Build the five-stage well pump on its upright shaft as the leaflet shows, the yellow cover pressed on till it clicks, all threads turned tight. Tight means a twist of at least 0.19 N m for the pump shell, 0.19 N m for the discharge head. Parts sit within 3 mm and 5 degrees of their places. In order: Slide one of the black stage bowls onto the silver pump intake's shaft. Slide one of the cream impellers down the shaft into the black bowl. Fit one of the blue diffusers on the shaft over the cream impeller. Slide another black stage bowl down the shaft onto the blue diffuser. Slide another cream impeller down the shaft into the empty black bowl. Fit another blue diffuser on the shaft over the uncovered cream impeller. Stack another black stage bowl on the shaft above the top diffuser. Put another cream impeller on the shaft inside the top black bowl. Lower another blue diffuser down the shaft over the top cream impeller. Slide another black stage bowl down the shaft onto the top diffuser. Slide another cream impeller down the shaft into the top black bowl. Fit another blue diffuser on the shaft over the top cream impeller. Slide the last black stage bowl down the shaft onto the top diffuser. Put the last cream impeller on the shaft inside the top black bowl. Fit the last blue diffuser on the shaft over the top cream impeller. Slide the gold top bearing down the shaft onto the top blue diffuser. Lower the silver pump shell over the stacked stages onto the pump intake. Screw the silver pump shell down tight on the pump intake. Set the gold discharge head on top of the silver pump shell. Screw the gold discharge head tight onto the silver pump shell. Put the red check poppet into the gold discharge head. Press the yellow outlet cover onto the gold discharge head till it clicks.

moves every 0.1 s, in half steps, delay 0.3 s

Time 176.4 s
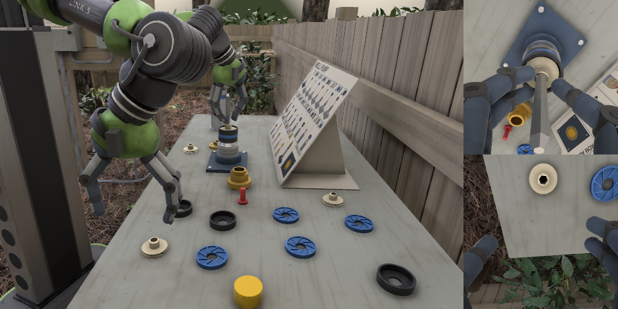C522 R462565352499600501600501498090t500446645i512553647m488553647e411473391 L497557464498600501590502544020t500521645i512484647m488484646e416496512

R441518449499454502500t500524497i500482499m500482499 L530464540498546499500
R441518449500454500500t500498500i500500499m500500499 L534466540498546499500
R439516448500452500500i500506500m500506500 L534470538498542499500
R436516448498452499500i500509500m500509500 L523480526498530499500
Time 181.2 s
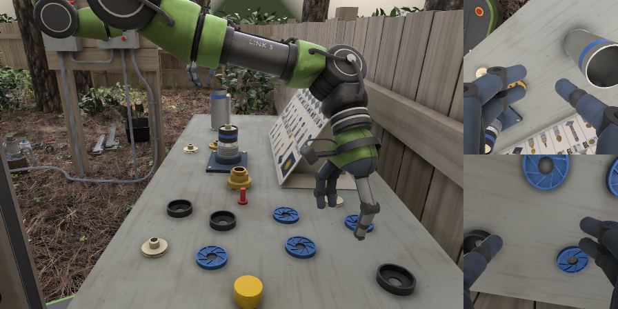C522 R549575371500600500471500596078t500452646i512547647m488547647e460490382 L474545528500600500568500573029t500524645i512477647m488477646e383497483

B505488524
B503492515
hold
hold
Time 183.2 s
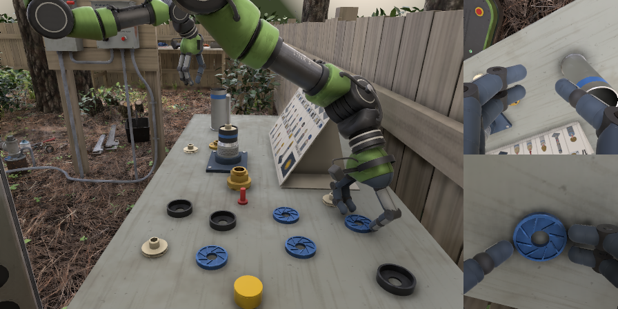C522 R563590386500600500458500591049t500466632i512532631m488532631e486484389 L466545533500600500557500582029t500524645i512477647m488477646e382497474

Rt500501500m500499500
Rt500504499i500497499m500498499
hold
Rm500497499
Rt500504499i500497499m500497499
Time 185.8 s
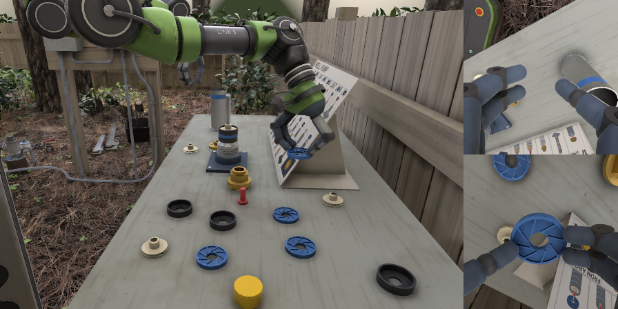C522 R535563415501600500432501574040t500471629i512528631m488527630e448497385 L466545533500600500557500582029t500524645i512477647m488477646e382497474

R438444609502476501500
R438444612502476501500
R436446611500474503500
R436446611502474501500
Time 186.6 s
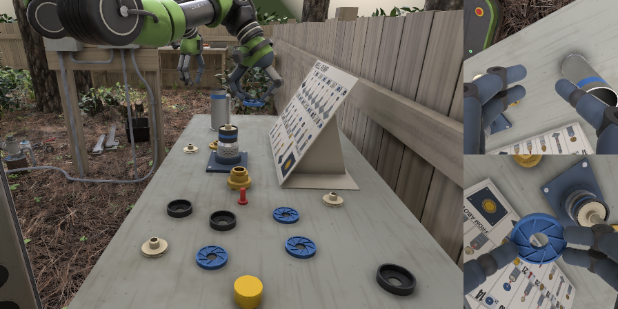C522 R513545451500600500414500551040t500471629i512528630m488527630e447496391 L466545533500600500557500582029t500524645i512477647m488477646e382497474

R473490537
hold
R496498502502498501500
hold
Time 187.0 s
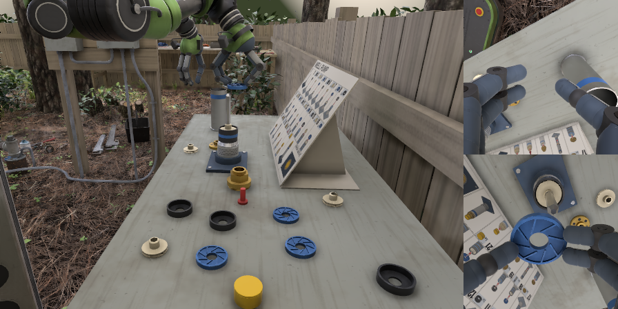C522 R502538468501600499408501538040t500471629i512528630m488527630e448495398 L466545533500600500557500582029t500524645i512477647m488477646e382497474

hold
R489504481500500500500
R481510466498500499500
R477514458
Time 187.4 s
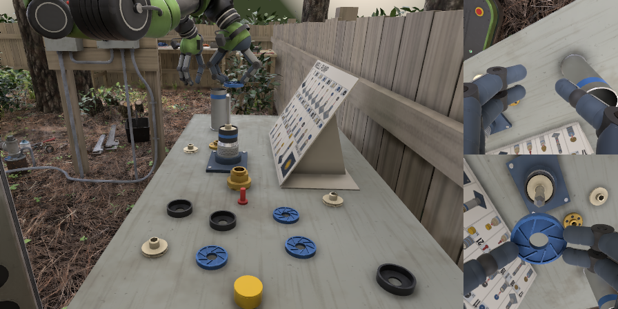C522 R501537471500600500407500537040t500471629i512528630m488527630e448495399 L466545533500600500557500582029t500524645i512477647m488477646e382497474

R481512464497500500500
R487512474
R494516488
R498530496
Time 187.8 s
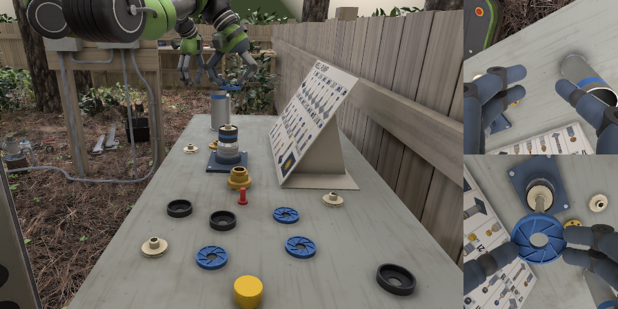C522 R499539467501600500407501536040t500471629i512528630m488527630e446496395 L466545533500600499557500582029t500524645i512477647m488477646e382497474

R498544499
R498562499
R498574499
R498582499
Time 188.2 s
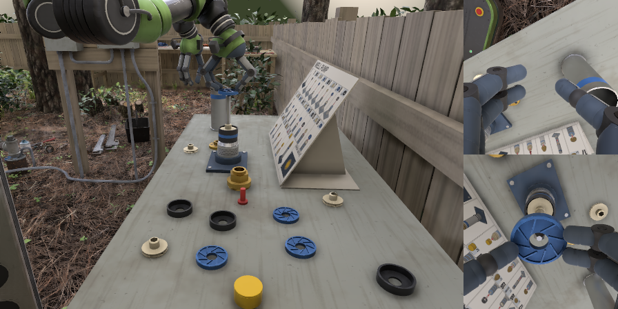C522 R497542464500600499407501536040t500471629i512528630m488527630e445496393 L466545533500600500557500582029t500524645i512477647m488477646e382497474

R500582497
R500566497501500498500
R498548499
R498530499
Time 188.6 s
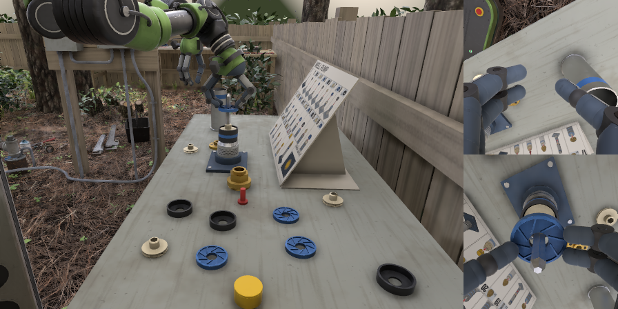C522 R497554464500600498407501536040t500471629i512528630m488527630e445496392 L466545533500600500557500582029t500524645i512477647m488477646e382497474

R498518499
hold
hold
hold
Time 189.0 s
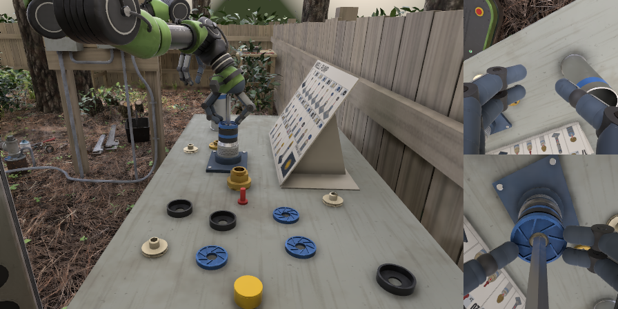C522 R497564464500600499407501536040t500471629i512528631m488527630e445496393 L466545533500600500557500582029t500524645i512477647m488477646e382497474

hold
Rt500504498i500497499m500497499
R498502496t500500501i500499500m500499500
R498500496t500498500i500502500m500502500
R498496496t500497500i500503500m500503500
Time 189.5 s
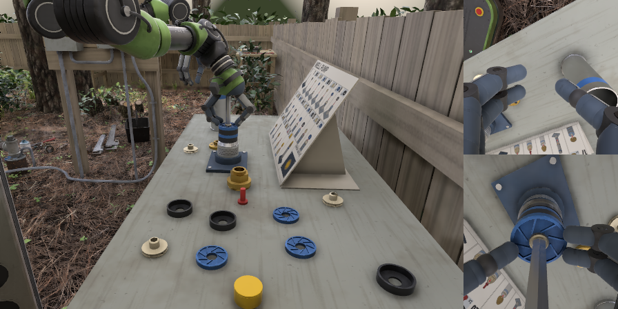C522 R497565464501600499407501536040t500471629i512528630m488527631e445496393 L466545533500600500557500582029t500524645i512477647m488477646e382497474

R496478489500498500500t500495502i500505501m500505500
R490464477500496500500t500492509i500508508m500509508
R479472447500490500500t500486516i500515516m500515516
R465496415500486500500
R457520394500482500500t500492507i500507507m500508507
R455534387502480501500
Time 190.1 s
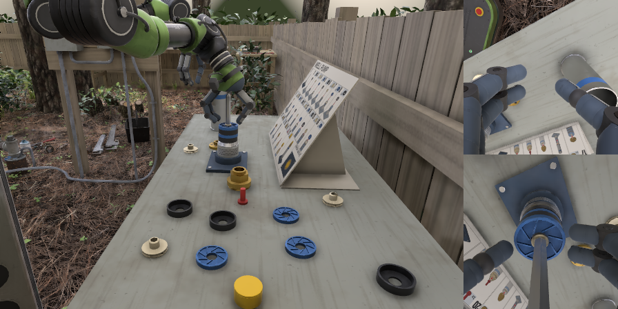C522 R497561462501600499406501535055t500463635i512536636m488535636e444497391 L466545533500600499557500582029t500524645i512477647m488477646e382497474

R455540387502480501500m500501501
R456542389500480500500
R456538389500480500500
R454536388500478500500t500500501
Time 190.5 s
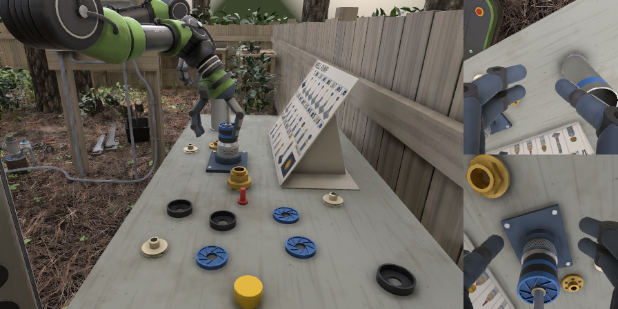C522 R490565444500600499403501524076t500453645i512546646m488546646e436497374 L466545533500600500557500582029t500524645i512477647m488477646e382497474

R454534385502478501500
R454534385500478500500
R455534387500480500500
R457536394500482500500
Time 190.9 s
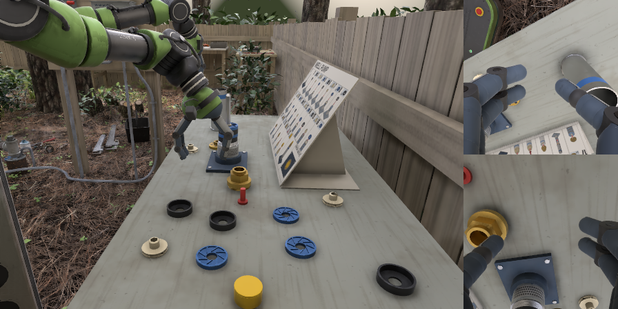C522 R482571424500600499401500512077t500453645i512546646m488546647e426493356 L466545533500600500557500582029t500524645i512477647m488477646e382497474

R464540411500484500500
R472542433501488498500
R482530462
R491516482
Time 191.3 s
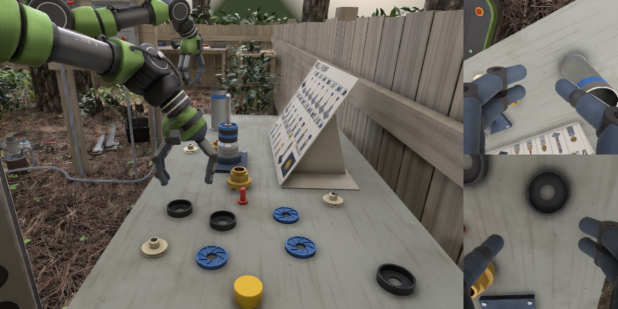C522 R475578405500600499400500500077t500453646i512546646m488546647e414486342 L466545533500600500557500582029t500524645i512477647m488477646e382497474

R498504496500498500500
hold
hold
hold
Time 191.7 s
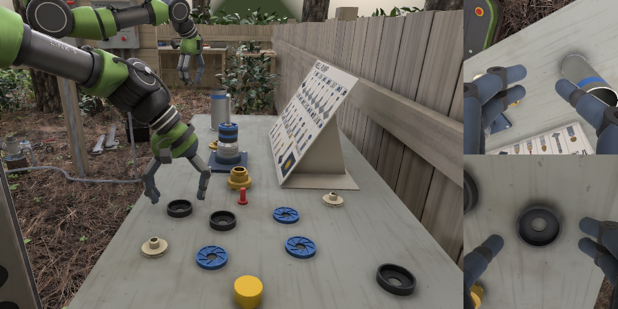C522 R472583399500600500400500496077t500453646i512546646m488546647e406483341 L466545533500600500557500582029t500524645i512477647m488477646e382497474

R500518497t500503498i500495497m500496498
R501536496t500504497i500494496m500495497
R503544497500502500500t500505495i500494493m500495495
R501540498t500505493i500495493m500495493
R501530498t500505493i500496493m500496493
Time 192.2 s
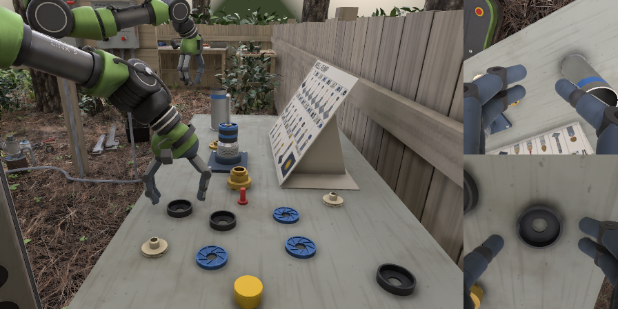C522 R472583398500600500400500495074t500454645i512545646m488545646e406483342 L466545533500600500557500582029t500524645i512477647m488477646e382497474

R500522497t500505493i500496493m500496493
Rt500505493i500496493m500496493
Rt500506494i500495496m500495494
Rt500506496i500495498m500495496
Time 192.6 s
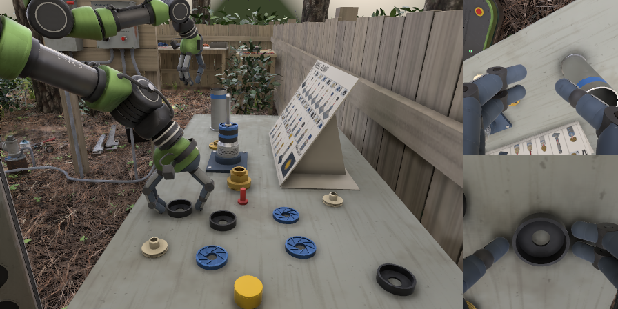C522 R473590398500600500400500496060t500460638i512536637m488538639e408485345 L466545533500600500557500582029t500524645i512477647m488477646e382497474

Rt500502499i500499499m500495498
Rt500502500m500499500
R499496502t500504499i500498499m500498500
R499482502t500507498i500496499m500497499
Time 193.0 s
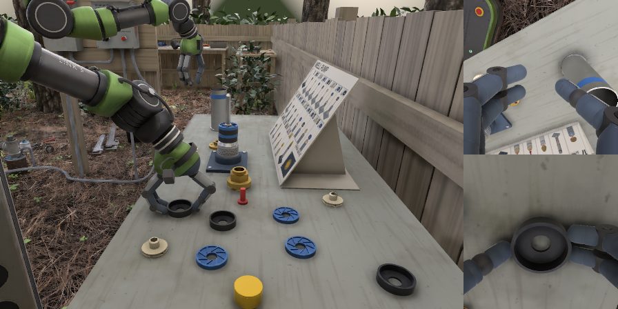C522 R473592398500600500400500496050t500465631i512532631m488533632e408485346 L466545533500600500557500582029t500524645i512477647m488477646e382497474

R501466506m500497499
R506446521m500496499
R514434540
R526422567
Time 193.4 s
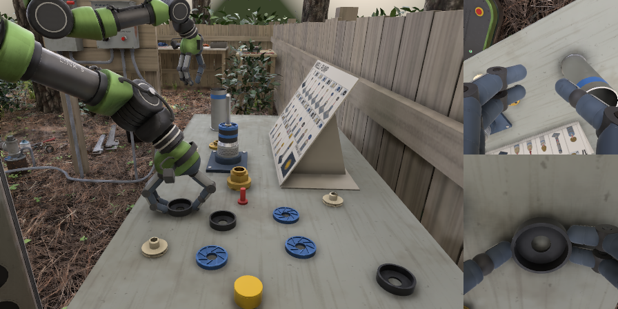C522 R473591398500600500400500496048t500467630i512531631m488532632e408485345 L466545533500600500557500582029t500524645i512477647m488477646e382497474

R533418586499500502500
R538414600
R536414601
R536412601
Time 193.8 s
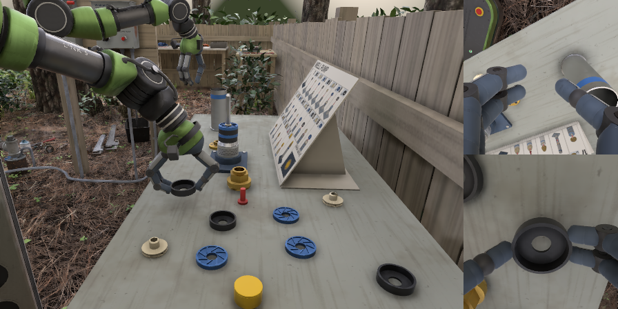C522 R475581404500600500400500496048t500467630i512531631m488532632e410485343 L466545533500600500557500582029t500524645i512477647m488477646e382497474

R536410599
R536410599
R538410600499500502500
R538414603
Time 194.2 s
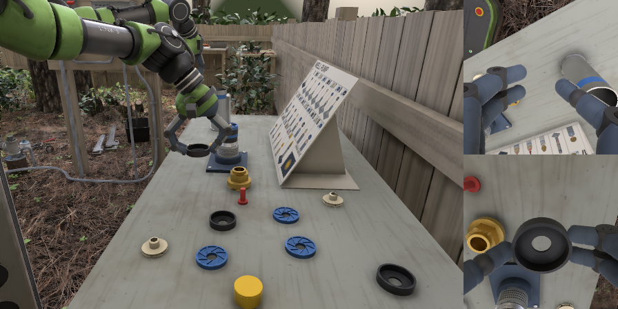C522 R482566422500600499400500496048t500467630i512531631m488532632e420491349 L466545533500600500557500582029t500524645i512477647m488477646e382497474

R539418604
R538430605
R538442603
R534464589
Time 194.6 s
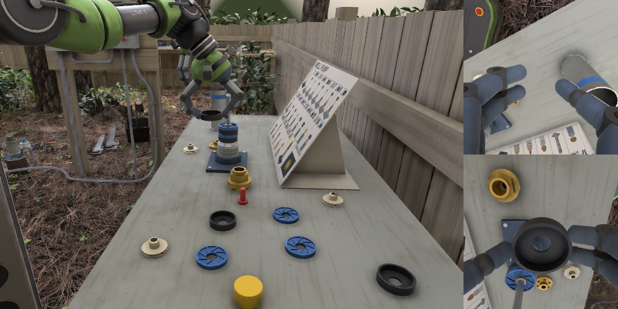C522 R489550439499600499400499496048t500467630i512531631m488532632e430496364 L466545533500600500557500582029t500524645i512477647m488477646e382497474

R526486570
R514498540500500500500
hold
R500500503
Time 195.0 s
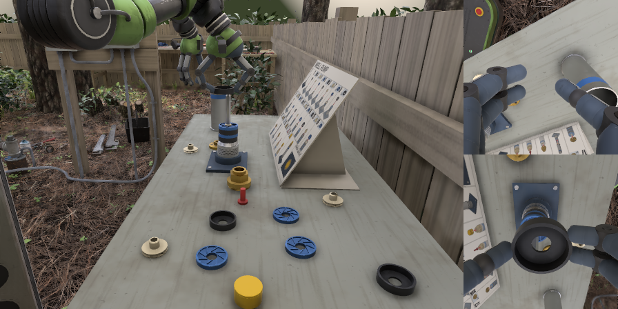C522 R495540458499600498400499496048t500467630i512531631m488532632e440497381 L466545533500600500557500582029t500524645i512477647m488477646e382497474

hold
hold
hold
hold
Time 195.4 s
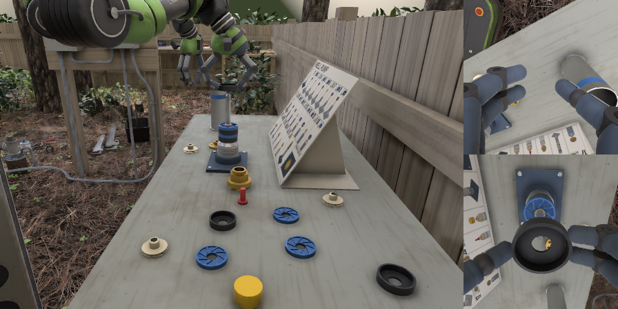C522 R497540463499600498400499496048t500467630i512531631m488532632e442497387 L466545533500600500557500582029t500524645i512477647m488477646e382497474

R500500497
hold
R498500496
hold
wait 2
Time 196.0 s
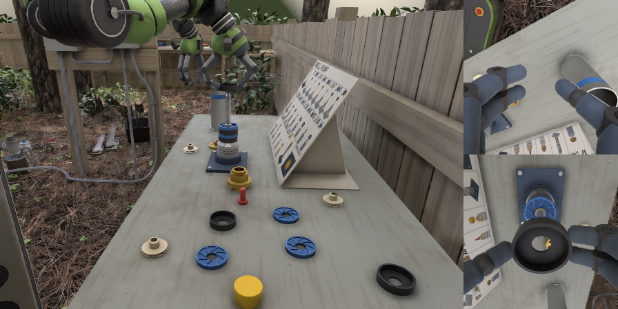C522 R498540463499600498400499496048t500467630i512531631m488532632e442497387 L466545533500600500557500582029t500524645i512477647m488477646e382497474

R500506500
R500516500
R500532500
R500546497
R498564496503500500500
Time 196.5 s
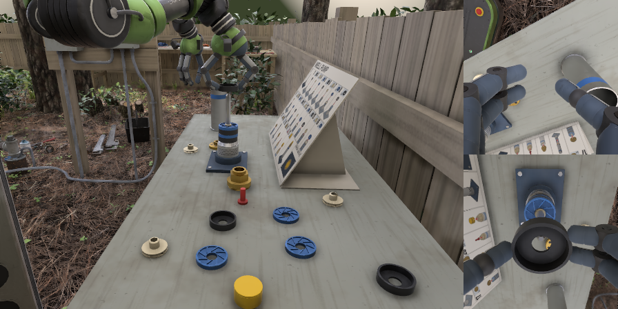C522 R497540463499600498400499496048t500467630i512531631m488532632e442497387 L466545533500600500557500582029t500524645i512477647m488477646e382497474

R498576499
R498584499
R498582499500500500500
R498564496
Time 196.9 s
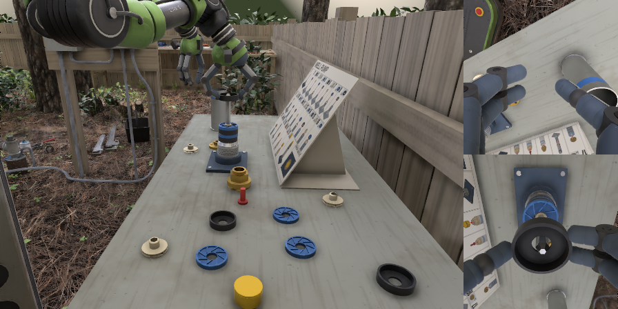C522 R498548463499600498400499496048t500467630i512531631m488532632e442497386 L466545533500600500557500582029t500524645i512477647m488477646e382497474

R497542497
R498520499
hold
hold
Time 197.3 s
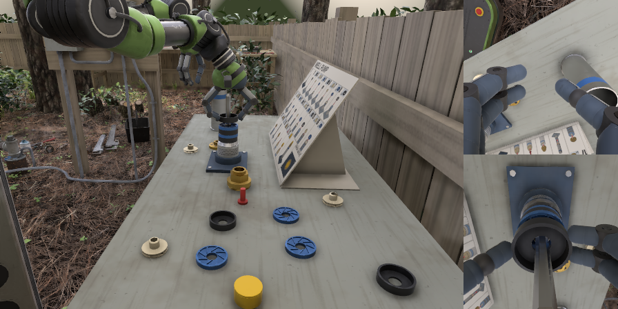C522 R498562463498600499400498496048t500467630i512531631m488532632e442497386 L466545533500600500557500582029t500524645i512477647m488477646e382497474

hold
hold
hold
hold
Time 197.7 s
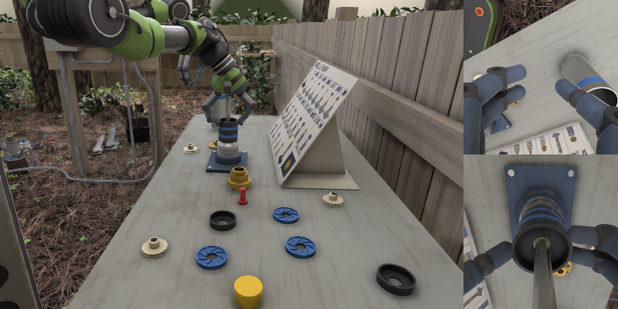C522 R498564463499600499400499496047t500467630i512531630m488532631e442497386 L466545533500600500557500582029t500524645i512477647m488477646e382497474

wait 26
R498500499t500502499i500497499m500497499
Rt500501500i500499500m500499500
R498498499t500499502i500501501m500501502
R498492499t500498504i500503503m500503504
R498470499t500497506i500504506m500504506
R497440497t500497506i500504506m500504506
R492406501t500497503i500503505m500502503
R484394507
R461432525t500499500
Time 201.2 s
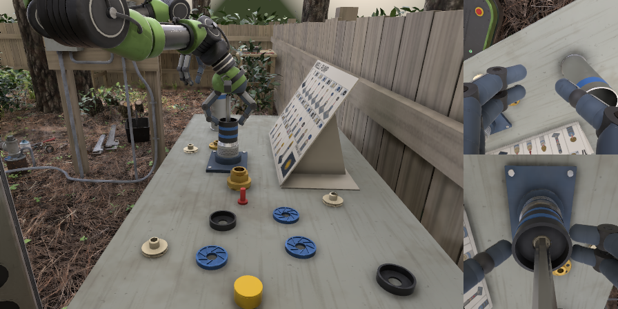C522 R498563463499600499400499496052t500465633i512534632m488535634e442497386 L466545533500600500557500582029t500524645i512477647m488477646e382497474

R439488543500498500500
R428544557
R428574563
R429588566
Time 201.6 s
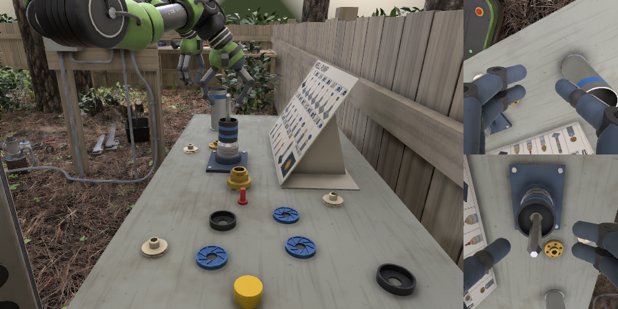C522 R495547465499600499400499496059t500462637i512538638m488538638e442497386 L466545533500600500557500582029t500524645i512477647m488477646e382497474

R427592565501500498500
R428594557
R433596548
R447592534503500500500
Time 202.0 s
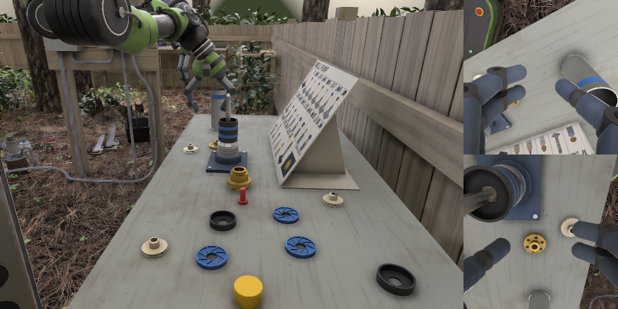C522 R483557475499600499400499495059t500462637i512538638m488538638e442496392 L466545533500600500557500582029t500524645i512477647m488477646e382497474

R463580524
R480552509
hold
hold
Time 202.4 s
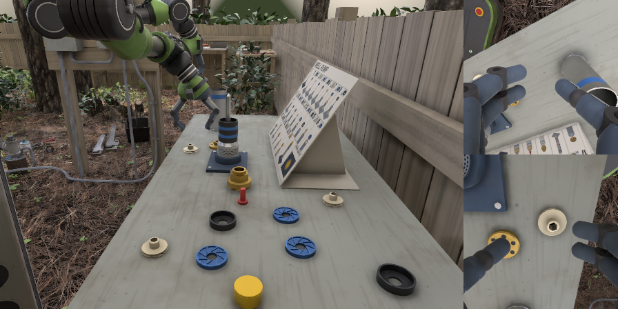C522 R471574485500600499400500495059t500462637i512538638m488538638e442495402 L466545533500600500557500582029t500524645i512477647m488477646e382497474

hold
hold
hold
R498510499t500505493i500495493m500495493
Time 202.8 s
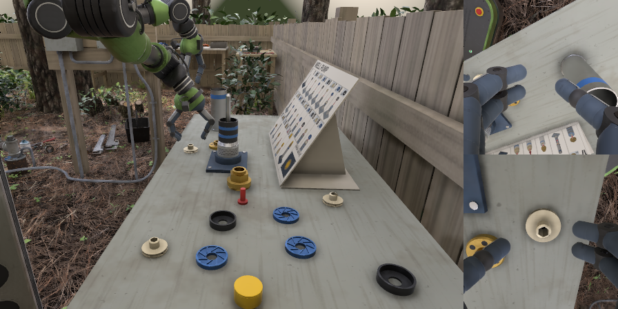C522 R469581486500600500400500495059t500462637i512538638m488538638e442494406 L466545533500600500557500582029t500524645i512477647m488477646e382497474

R497520500
R497526500t500504494i500496494m500496494
R498526499t500504498i500496498m500496498
R498524499t500505499i500495499m500495499
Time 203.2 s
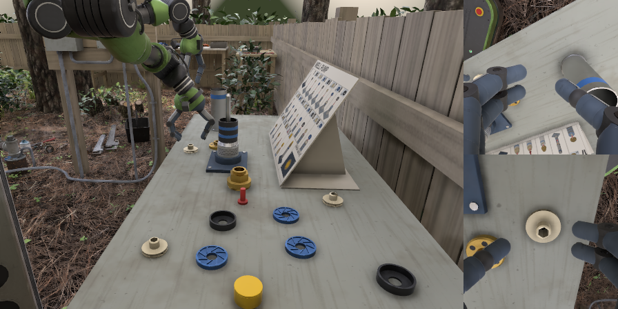C522 R469581486500600500400500495056t500463636i512536637m488536637e442494406 L466545533500600500557500582029t500524645i512477647m488477646e382497474

R498520499
R498518499t500506500i500494500m500495500
R498514499t500505500i500495500m500495500
R498510499t500505500i500495500m500495500
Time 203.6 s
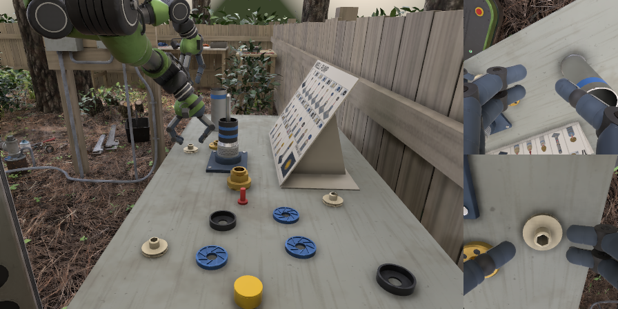C522 R468586487500600500400500495044t500469630i512530631m488530631e442493408 L466545533500600500557500582029t500524645i512477647m488477646e382497474

R498506499t500505500i500495500m500495500
R500504500t500505500i500495500m500495500
R500504500t500505500i500495500m500495500
R500504497t500505500i500495500m500495500
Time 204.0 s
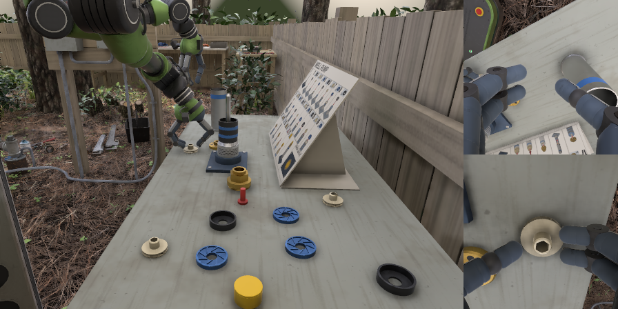C522 R468589487500600500400500495032t500475630i512524631m488524631e442492410 L466545533500600500557500582029t500524645i512477647m488477646e382497474

R500504497t500505500i500495500m500495500
Rt500505500i500495500m500495500
Rt500505500i500495500m500495500
R500500497500502500500t500505500i500497500m500495500
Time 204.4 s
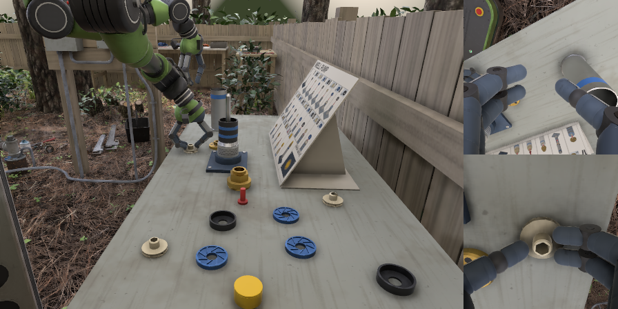C522 R468590487500600500400500495020t500481630i512518631m488518631e442492411 L466545533500600500557500582029t500524645i512477647m488477646e382497474

Rt500501500i500500499m500495500
Rt500501499i500497498m500499499
R500498497t500503497i500495497m500497497
R500484497t500505497m500497497
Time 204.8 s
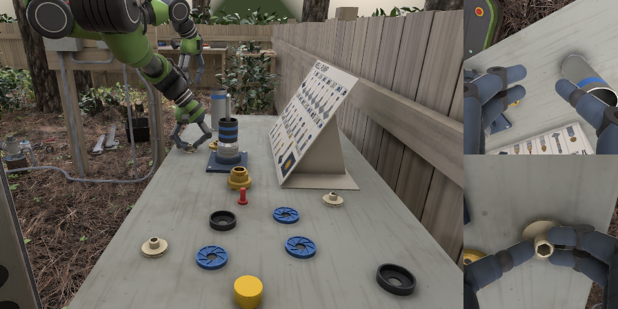C522 R468590487500600500400500495010t500487630i512515632m488513631e442492411 L466545533500600500557500582029t500524645i512477647m488477646e382497474

R503464497
R513440490500504500500i500495498
R527422483500508500500m500496498
R545406472500514500500
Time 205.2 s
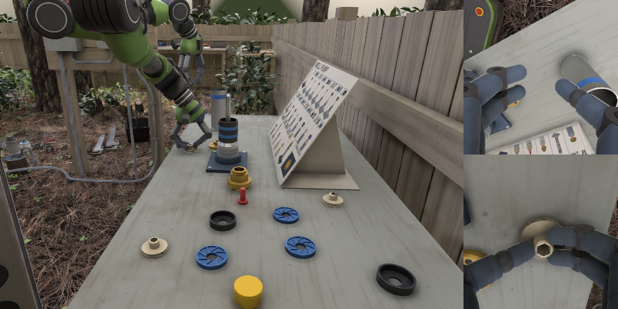C522 R468590487500600500400500496009t500487629i512514631m488513630e442492411 L466545533500600499557500582029t500524645i512477647m488477646e382497474

R560394467500516500500t500505498i500494497
R569388463500520500500
R570386461500520500500
R570384461498520499500
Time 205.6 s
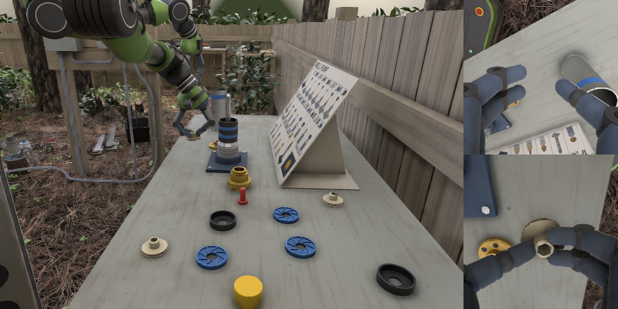C522 R472578485500600500400500500009t500487628i512514631m488513630e442494404 L466545533500600499557500582029t500524645i512477647m488477646e382497474

R567384462498520499500
R566390460498520499500
R564398459497518500500
R559420463497516500500
